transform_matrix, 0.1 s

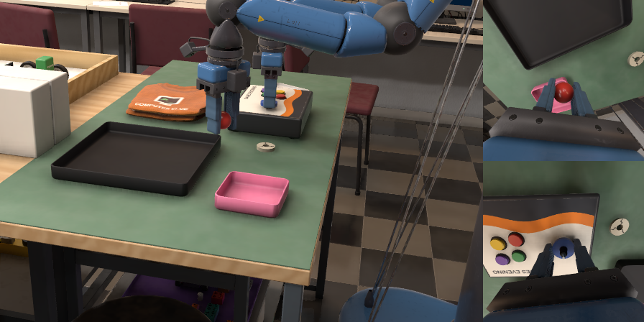R 490 -52 76, -1 0 -100, 0 100 0, 40. L 581 281 123, 0 0 -100, -68 -73 0, 32. Base. Camera 501 1420 528, 3 -92 -39, -100 -5 5
right matrix: -1.000 0.000 -0.007 0.490 0.000 1.000 -0.003 -0.052 0.007 -0.003 -1.000 0.076; gripper: 0.040
left matrix: 0.731 -0.683 0.001 0.581 -0.683 -0.731 -0.003 0.281 0.003 0.002 -1.000 0.123; gripper: 0.032
base: 0.000 0.000 0.000

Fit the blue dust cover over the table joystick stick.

right matrix: -1.000 0.000 0.002 0.490 0.000 1.000 -0.001 -0.052 -0.002 -0.001 -1.000 0.070; gripper: 0.056
left gripper: 0.000
